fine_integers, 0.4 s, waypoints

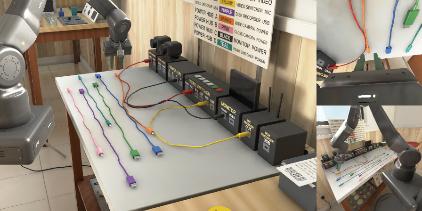R 347 489 58, -15 43 -89, -95 -32 0, 27. Camera 549 -1052 534, -1 92 -40, 100 1 0
34718,48926,5788,-22845,16503,5506,2677

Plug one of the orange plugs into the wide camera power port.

34109,49918,2988,-22832,16500,5506,2677
